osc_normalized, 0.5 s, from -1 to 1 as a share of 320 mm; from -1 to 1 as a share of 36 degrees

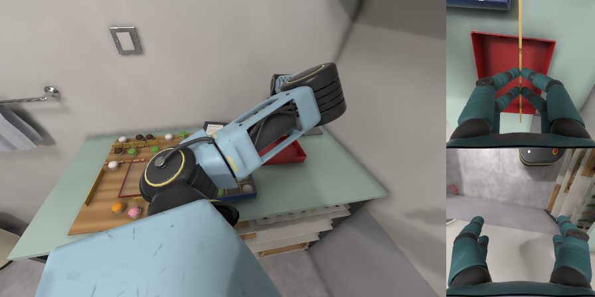R 484 -204 243, 0 0 -100, 0 100 0, 112, tips 19 -66 131, 19 66 131, -19 66 131, -19 -66 131. L 470 538 99, -2 0 -100, 16 99 0, 0, tips 19 6 130, 19 -7 131, -19 -7 131, -19 7 130. Base. Head 70 44. Camera 83 77 559, 25 67 -70, 94 -35 0

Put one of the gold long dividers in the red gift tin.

[0.000, 0.001, 0.000, 0.000, 0.000, 0.000, -1.00, 0.000, 0.000, 0.000, 0.000, 0.000, 0.000, 0.000, 0.000, 0.000, 0.000, 0.000, 0.000, 0.070, 0.003, -0.046, 0.000, 0.001, -0.072, 1.00, 0.000, 0.000, 0.000, 0.000, 0.000, 0.000, 0.000, 0.000, 0.000, 0.000, 0.000, 0.000, 0.000, 0.000, 0.000, 0.000, 0.000]
